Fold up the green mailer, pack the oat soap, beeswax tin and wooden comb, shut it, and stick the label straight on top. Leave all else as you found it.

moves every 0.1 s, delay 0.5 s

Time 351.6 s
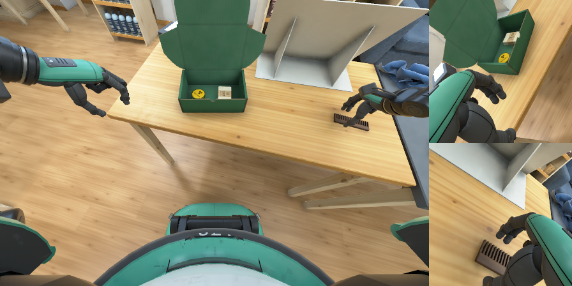C564 R623608331500600500537500593061t515509625i523585625m506585625r490540566l478539560e631526232 L437573312500600500430500428047t514484624i524422625m507423625r490460566l479461559e396578237 E500550

Rt501500500
Rt501505500i500495500m500495500
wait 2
Rt500505500i500495500m500495500
R501500500i500495500m500495500
Ri500495500m500495500
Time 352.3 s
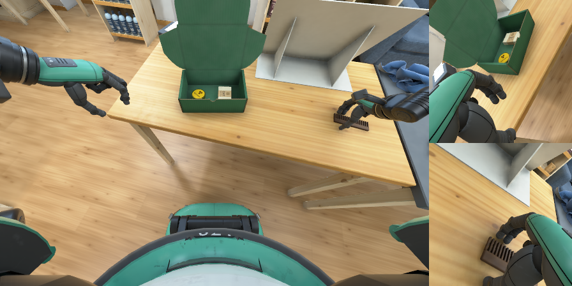C564 R623611331500600500537500593061t515509624i523585625m506585625r490540566l478539560e631527233 L437573312500600500430501428047t514484624i524422625m507423625r490460566l479461559e396578238 E500550

Rt500504500i500495500m500495500
Rt500504500i500495500m500495500
Rt500505500i500495500m500495500
Rt500505500i500495500m500495500
Rt500505500i500495500m500498500
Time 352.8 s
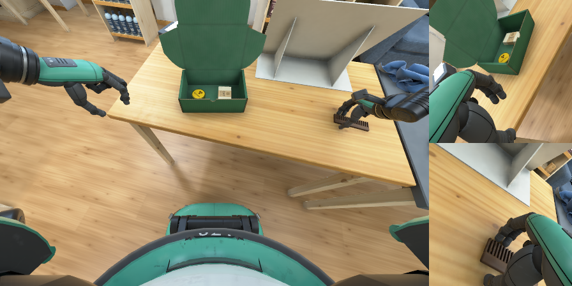C564 R623611331500600500536500593050t515512625i523578626m506578625r490540566l478539560e631527233 L437573312500600500430501428047t514484624i524422625m507423625r490460566l479461559e396578238 E500550

Rt500501500i500494500m501500500
Rt500506499i500498499m500497499l501500499
Rt501515497i499494498m500493497r500500497l501500498
Rt502524495i499490497m500489496l501500497
Rt502525494i499489497r500500497
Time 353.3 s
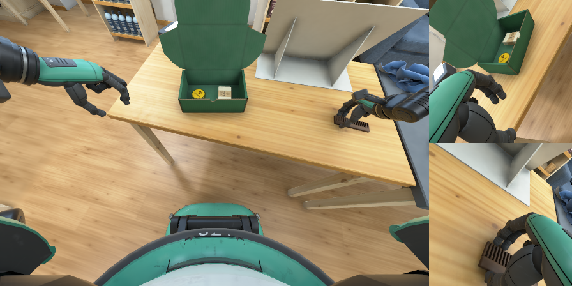C564 R623611331500600500537500593040t515516625i524570626m506571626r490540566l478539560e631527233 L437573312500600500430501428047t514484624i524422625m507423625r490460566l479461559e396578238 E500550

Rt502525495i499488497m500489497r500500497l501500497
Rr500500497
Rr500500497l500500498
Rm499488496r500500497l500500498
hold
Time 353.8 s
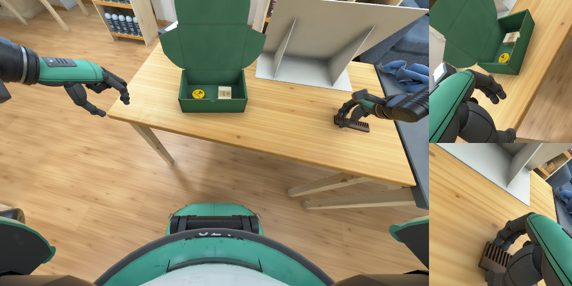C564 R623611331500600500537500593037t515518624i524569625m507570625r490540564l479539557e631527232 L437573312500600500430501428047t514484624i524422625m507423625r490460566l479461559e396578238 E500550

R500499500r500501497l500501498
R500489500
R497477500
R487467501r500501498l500501498
R474464503
R465463505
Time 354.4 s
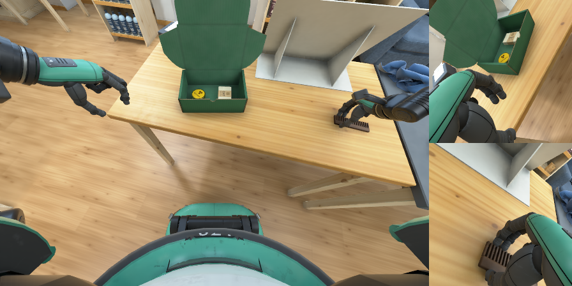C564 R623611331500600500537500593036t515518624i524569625m507570625r490540559l479539554e631527232 L437573312500600500430500428047t514484624i524422625m507423625r490460566l479461559e396578238 E500550

R461464506r499502499l500501499
R460470506499496500500
R460477506500492500500
R460486506500486500500
R460494506500482500500
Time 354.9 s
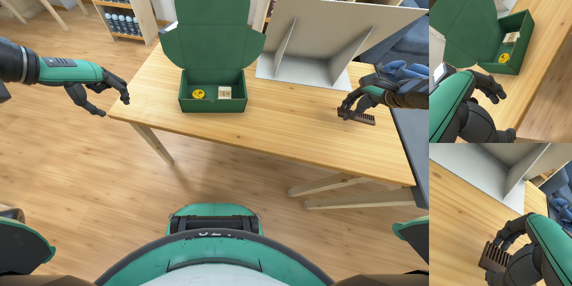C564 R615596332500600500537499593036t515518624i524569625m507570625r490541556l478541551e631523231 L437573312500600500430500428047t514484624i524422625m507423625r490460566l479461559e396578238 E500550

R461499507500480500500
R461500507500480501500
R461500506500480501500e496515516
R460500506500479500500
R460500506500479500500
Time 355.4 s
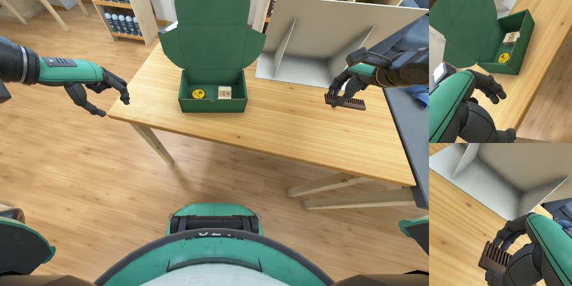C564 R597586335501600500524500597036t515518624i524569625m507570625r490543556l478542550e631528235 L437573312500600500430500428047t514484624i524422625m507423625r490460566l479461559e396578238 E500550

R460500506500480500500
R461500506500480500500
R461500506500480500500
R461500506500480501500
R461501506500480501500
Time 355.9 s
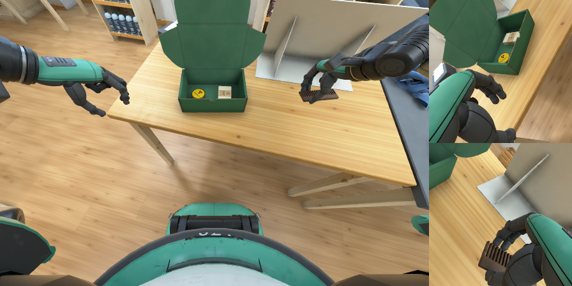C564 R577586338501600500488500599036t515518624i524569625m507570625r490543556l478542550e629537243 L437572312500600500430500428047t514484624i524422625m507423625r490460566l479461559e396578238 E500550

R461500506501480500500
R461500506501480500500
R461500505500480500500
R461500505500480500500e478508527
R460500506500480500500
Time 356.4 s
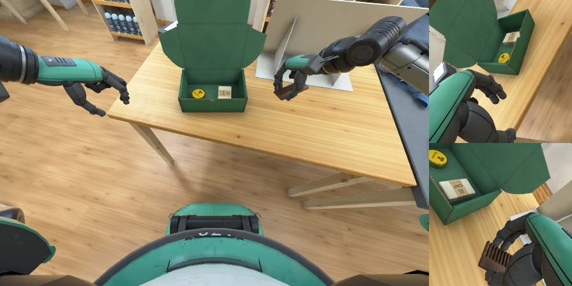C564 R557586341500600500454501589036t515518624i524569625m507570625r490543556l478542550e623547254 L437572312500600500430500428047t514484624i524422625m507423625r490460566l479461559e396578238 E500550

R460500506500480500500
R460500506500480501500
R461500506500480501500
R461500506501480500500
R461500505501480500500
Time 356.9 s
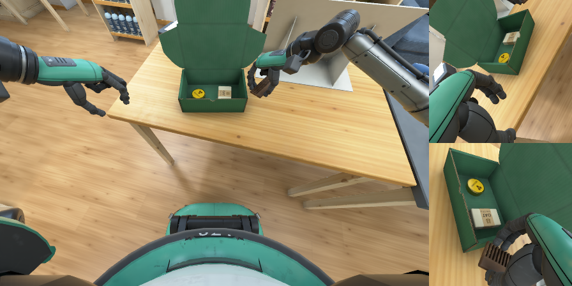C564 R537586344501600500426501568036t515518624i524569625m507570625r490543556l478542550e613554267 L437572312500600500430500428047t514484624i524422625m507423625r490460566l479461559e396578238 E500550

R461500506500480500500
R461501506500480500500
R463502505500480500500
R468507504500481500500
R478516503501488500500
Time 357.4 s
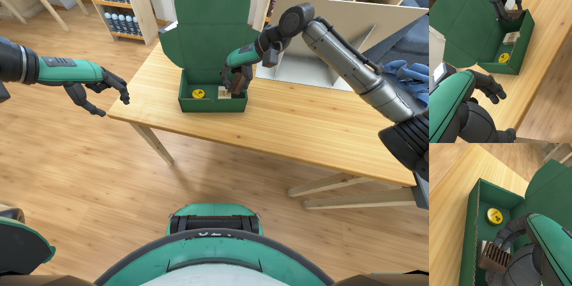C564 R517587347501600500407500538036t515518624i524569625m507570625r490543556l478542550e598557280 L437572312500600500430500428047t514484624i524422625m507423625r490460566l479461559e396578237 E500550

R487527502501495501500
R495535501
R498538500e498511495
R500532500
R501525500
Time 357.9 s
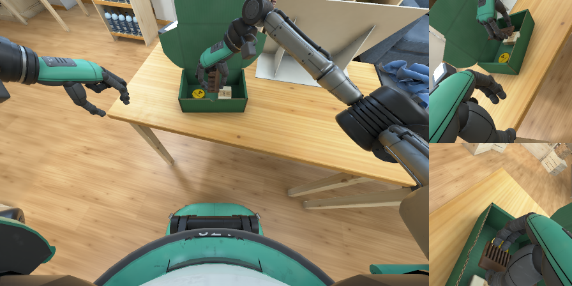C564 R499589349501600499400501504036t515518624i524569625m507570625r490543556l478542550e580556291 L437572312500600500430500428047t514484624i524422625m507423625r490460566l479461559e396578237 E500550

R500519500
R501516499t502519497i498491498m500491498
R500509500t500506499i499497499m500497499
Rt500499500i500501500m500501500
Rt500499500i501501500
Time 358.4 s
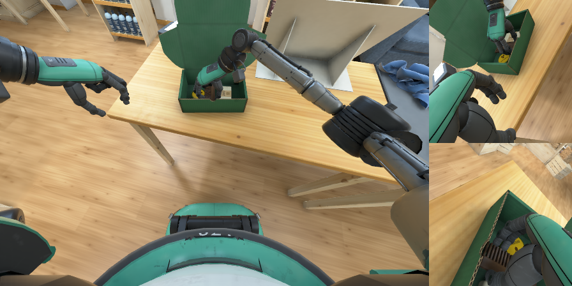C564 R497605350500600500400500502036t515518624i524569625m507570625r490543556l478542550e576561290 L437572312500600500430500428047t514484624i524422625m507423625r490460566l479461559e396578237 E500550

Rt500498500i501502500m500502500
Rt500497500i500502500m500502500
Rt500494500i500508500m500508500r500499501l500499501
Rt499493500i499510500m500509500r500499502l501497503
Ri499510500m499509500r500498506l500499504
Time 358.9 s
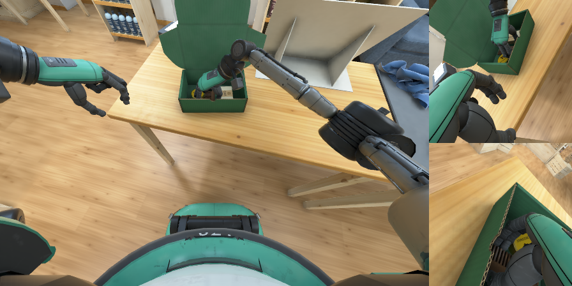C564 R497610350500600500400500503039t515517624i524570625m507571625r490543556l478542550e575563289 L437572312500600501430501428047t514484624i524422625m507423625r490460566l479461559e396578238 E500550

Ri499507500m499506500r500499504l501498504
Ri500504500m499504500r500497504l501499505
Rr500499505l501499504
Rt500502500m500501500r500500505l500500504
Rt500510499i500495500m500496499r500501502l500501501
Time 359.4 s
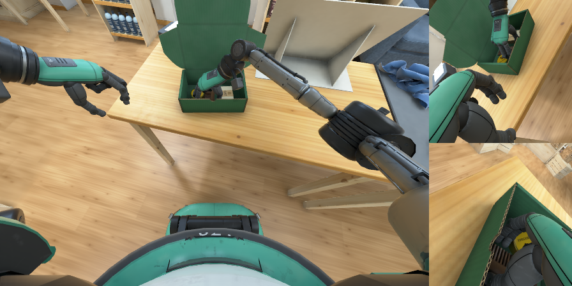C564 R497610350500600500400500503050t515513624i524578625m507578625r490542557l478540552e575563289 L437572312500600500430501428047t514484624i524422625m507423625r490460566l479461559e396578238 E500550

Rt501519498i500491500m500491499r500501498l500501498
Rt502525496i499487499m500488498l501501497
R501497500t501516497m500491499r500500497 L507494506502497499500t501499500
R501488500t500507499i500492499r500500497l501501498 L520485518506492497500
R501473500t499498500i500497500m500498500l500500498 L531477527509488496500t501497500i500502500m499501500
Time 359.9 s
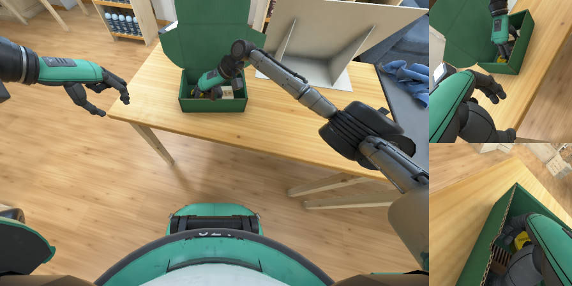C564 R497610350500600500400500503056t515512624i523583625m506583625r490540565l478539559e575563289 L437572312500600500430501428047t514484624i524422625m507423625r490460566l479461559e396578238 E500550

R501458500t499495501i500501501m501501501r500500497l500500498 L535474531511487495500t500493499i500504499m499503499r500500498l500499499
R500450500i500501500r500501500l500499500 L535474531512486495500t500499500i500501500m500501500r500500499l500499500e514499532
R499448500r500500502l500500502 L535474531512486495500m500501500r500500501e518500533
R510456499502500500500t500496500m500501500r500500504l500499503 L535474531512486494500t500502501i500500501r500500501l500500501e520499534
R531471497506501502500t500495500i500502500m500502500 L535474531512486494500e522498534
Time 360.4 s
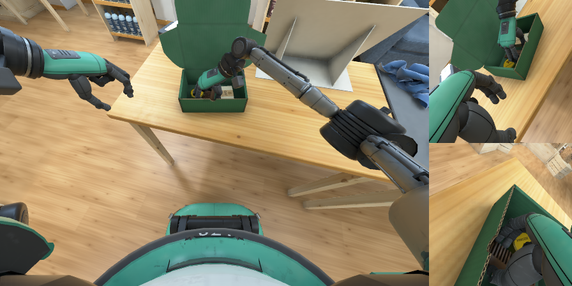C564 R497607350500600500400500503038t516523624i524577625m506576625r490541561l479540555e575563289 L442569317502600505435506424046t515484624i524422625m507423625r490460566l479461559e397578240 E500550

R538486496507501503500l500500502 L530479525510489495500t500498500i500501500
R525495498r500500502 L518488514506494498500t500499500m500501501
Rr500500502l501500502
Rr500500502 Lm500501500
hold
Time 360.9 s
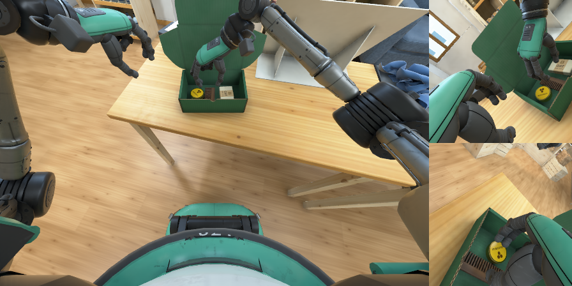C564 R500584350500600503400499503044t515518624i524577625m507577625r490541563l478539557e578555292 L459556333507597525456526414043t515482624i524424626m506424625r490460566l478460559e404576257 E500550

hold
hold
R510498499502500501500 L507495505502497499500
R520495498504501502500 L513491511504495498500
R527494498505501502500 L519488515506494497500
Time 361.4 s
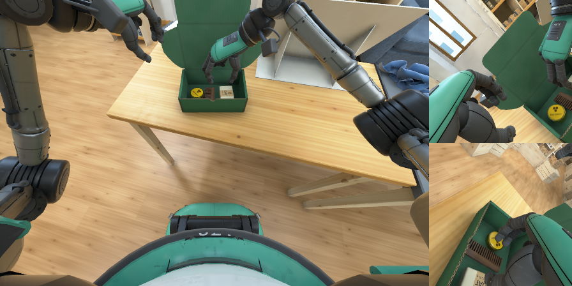C564 R508582349497600508400497503049t515514624i524579625m507579625r490541565l479539559e588555288 L465552339507594532464533413041t515481625i524425626m506425625r490460566l478461560e409575265 E500550

R529494498506501502500 L521487516506493497500t500499500i500501500
R536493497508501503500 L525483521508490497500m500501500
R542494496509501504500t500503500i500497500m500497500 L530479527510488496500m501500500
R536508499507500503500t500505500i500495500m500495500 L535476531511487495500i500501500m500501500
R522523502504500501500m500495500 L535476532511487495500
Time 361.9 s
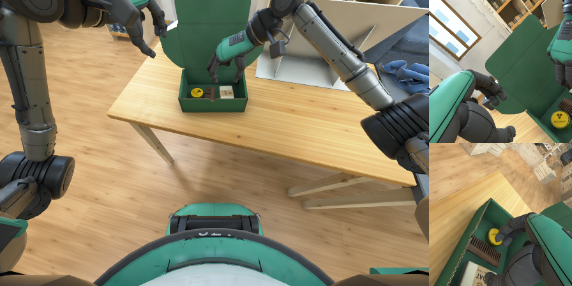C564 R513581349495599511400495504049t515514624i524579625m507579625r490541566l479539559e591556286 L469549342507593536468536413041t515481625i524425626m506425625r490460566l478461560e411575267 E500550

R508522502t500505500i500495500m500496500 L530480537509490496500
R502510501t500503500i500499500 L525484542506494497500
Rt501510498i500495499m500495498r500500499l500500499 L521487546503497499500e520475521
Rt500501500i500499500m500499500r500500501l500500501 L518489545e512470520
Rt501507499i500495500m500496499r500500499l500500499 L510493531e505479512
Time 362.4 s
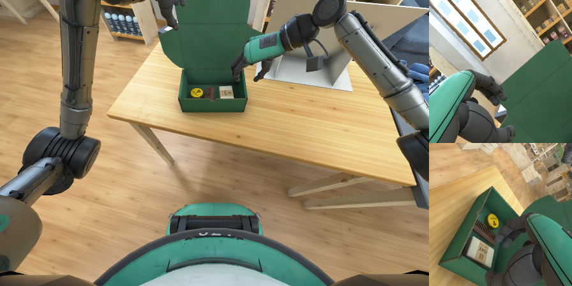C564 R530583349491597524401489504042t515518624i524575625m507575625r490541566l479539559e605558274 L484538357504585552489552416039t515480625i524426626m506426625r490460566l478461560e427570281 E500550

Rt500497501i500501501m500502501r500500501l500500501 L504498513e502492504
Ri500501500
L499500499
hold
Rt500499500
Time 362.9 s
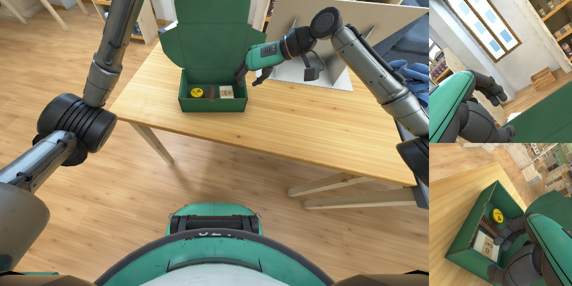C564 R531585349491597525401490504031t515524624i524571625m507571625r490540566l479539559e606559273 L494532376502582557495557418038t515480625i524427626m506427625r490460566l478461560e436561290 E500550

R500502501t500501500i500498500m500498500 L500501500t500497500i500502500m500502500
R500514504t500505499l500500499 L500507500501500499500t500494499i500503499
R501528506t500503500l501500500 L500515500502500499500t500498500i500502500
R501531505t500505499i500498500m500498499 L500520500502500500500t500496500i500502500m500502500
R501526502t501512497i499494499m499494498r500500497l500500498 L500520500503500500500t501488497i499506499m500506498r500500498l501500498
R500521500t500499500i500499500m500499500r500499500l499500500e499504497 L500520500503500500500t500497500i500504500m500504500r500499500l501500500
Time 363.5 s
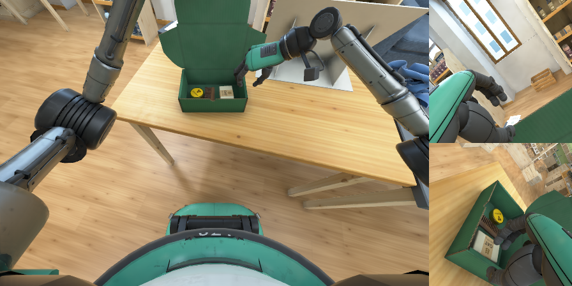C564 R531585349491597525401490504034t515522624i524572625m507572625r490541566l479539560e606559273 L495532378503582557495557418038t515480625i524427626m506427625r490460566l478461560e436559291 E500550

R500520499t500508498i500496499m500496499r500500499l500500499e500503498 L500519500t500493498i500504499m500504499r500500499l501500500
R500512500t499495502i501501501m500501501r500500501l500500501 L500512500501499500500t501485496i499508498m500507498r500500498l500500498
Rt500504500i500498500m500498500l501500500 Lt500501500i501500500m500500501r500500501l500500501
R500500500t500495502i500501501m500501501r500500501l500500501 Lt500494499i500503500m500503500r500500499l500500499
Rt500500501i500498500m500499501 Lt499509503i501497502m500498502r500500502l500500502
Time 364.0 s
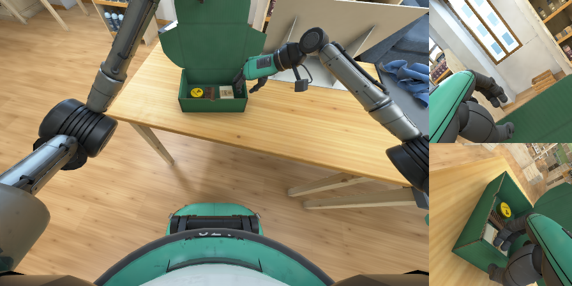C564 R531596351491597524401490504024t516529623i523568625m506568624r490541566l479539559e604562272 L495539378503580559495560420028t516474624i523431625m506430625r490460566l478461559e435564288 E500550

Rt500500501i500499500 Lt499504501i500498500
Rt501513496i499493498m500494498r500500498l501500499 Lt500496499i500503499m500504499r500500499l500500499
Rt500501500i500499500m500499500r499500500l501500500 Lt500500501i500501500m500501500r500500501l500501500
Rt500509497i500496499m500496498r500500499l500500499 Lt501493499i500504500m500504499r500500498l500500499
Rt499495502i501501501m500500501r500500501l500500501 Lt499503502i500500501m500501501r500500501l500500501
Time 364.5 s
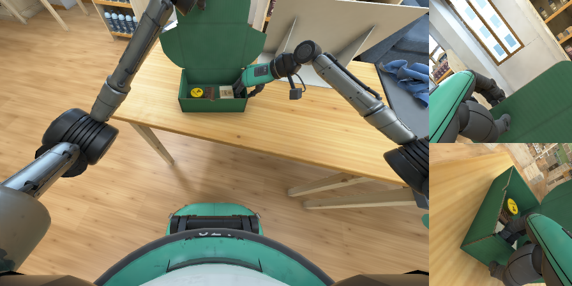C564 R531602351491597525401490504019t515531624i524566625m506566625r490540566l479539559e604563271 L495544378503579561496561421014t516465622i524436624m506435624r490460565l479461559e434567286 E500550

Rt499500501i500497501m500496501 Lt500498500m500501500
Lt501488496i499506498m500506498r500500499l501500499
Rt500501500i500499500m500499500 Lt500501500i500500501m501500500r500500501l501500500
Rt502515495i499494497m500494496r500500498l500500498 Lt501493498i499504499m500504499r500500499l501500499
Rt503521492i498491496m499491495r500500497l501500497 Lt500493498i499504499m500504499r500500497l500500497
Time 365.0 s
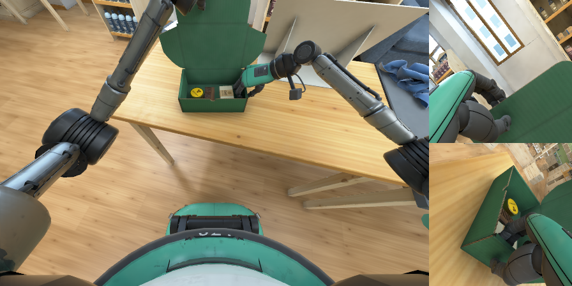C564 R531602351491597525401490504010t515537623i523562625m506563624r490540565l479539559e604563271 L495544378503579561496561421011t516464623i524438625m506438624r490460565l478461559e434567286 E500550

Rt504528486i498486494m499487493 Lt502480492i498511496m499510496r500500497l500500497
Rt504531483i497484493m499484492r500500497l501501497 Lt504472485i498515494m499514493r500500497
R500503500r500500497 Lt504472484r500500497l501499498
R500506500i497483493m499483492l500500498 Lt504472484i498515493m499515492l501499498
R500506499r500500497l500500498 Li498515494r500500497l501499498
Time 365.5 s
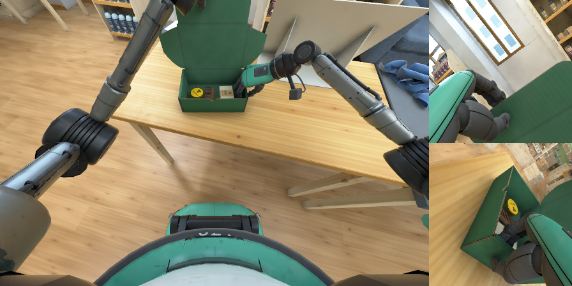C564 R531602351491597525401490504006t515539623i523559625m506560624r490540565l479539559e604563272 L495544378503579561496561421005t516460622i523440625m506441624r490460565l479461559e434567286 E500550

Rl500500498 Lt504472485i498516494m498516492r500499497l500500498
Ll500500498
Rr500501498l500501498
Lr499499498l500499498
hold
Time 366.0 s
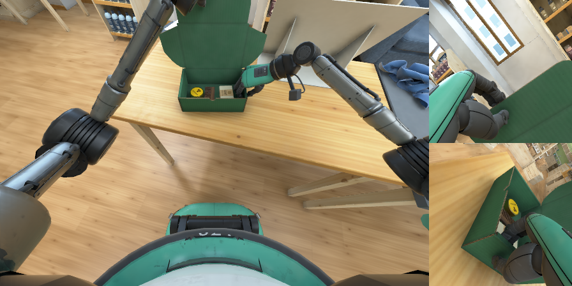C564 R531602351491596525401489504003t515541622i522559624m507560624r490540561l479540555e604564272 L495544378503579561496561421000t516456621i522443624m508443624r490460560l479460554e434567286 E500550

Rr499501498l500501499
Li497514493r500498499
hold
Rr500502499 L500499501
hold
L500499501
hold
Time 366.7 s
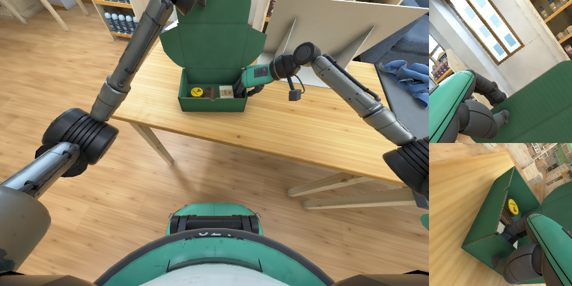C564 R531602351491596525401489504003t515541622i522558624m507560624r490541557l478541552e604564272 L495544378503579561496561421000t517457622i524443624m509444624r490459556l478459551e434567286 E500550

hold
R500507499 Lt503471484i497514494m496516491l500499500
R500510499
R500513499
R501514499 Lm503514492
R501516499 L499499501501500500500
R501516500
R501516500 Lt504472484m501515491
R501516500498499499500
